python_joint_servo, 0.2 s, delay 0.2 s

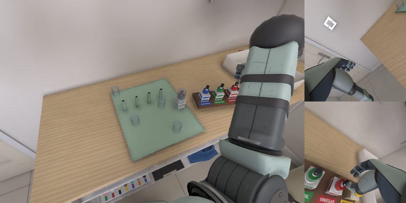R joints 141 36 -71 81 -40 -9 4, 349 -704 144, 2 2 -100, 70 -71 0, 23, tips 12 22 105, 20 57 106, 5 57 105, -8 34 55. L joints 158 -8 -42 124 -39 -5 -15, 457 325 204, 0 0 -100, -100 0 0, 81, tips 13 10 103, 18 -89 104, 3 -89 105, -11 -90 102. Torso joints 669. Base. Head -33 48. Camera 119 -45 599, 56 -36 -75, -54 -84 0
right.servo_j([2.455, 0.631, -1.247, 1.410, -0.695, -0.149, 0.075])
right.gripper.move(0.023)
right.move_thumb(0.012, 0.022, 0.105)
right.move_index(0.020, 0.057, 0.106)
right.move_middle(0.005, 0.057, 0.105)
right.move_ring(-0.008, 0.034, 0.055)
left.servo_j([2.751, -0.137, -0.731, 2.161, -0.680, -0.089, -0.258])
left.gripper.move(0.081)
left.move_thumb(0.013, 0.010, 0.103)
left.move_index(0.018, -0.089, 0.104)
left.move_middle(0.003, -0.089, 0.105)
left.move_ring(-0.011, -0.090, 0.102)
torso.move(0.669)
base.move(0.000, 0.000, 0.000)
head.move(-0.574, 0.845)

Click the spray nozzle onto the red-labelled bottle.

right.servo_j([2.424, 0.633, -1.227, 1.360, -0.668, -0.173, 0.092])
right.gripper.move(0.027)
right.move_thumb(0.013, 0.020, 0.104)
right.move_index(0.020, 0.058, 0.106)
right.move_middle(0.005, 0.059, 0.106)
right.move_ring(-0.008, 0.034, 0.056)
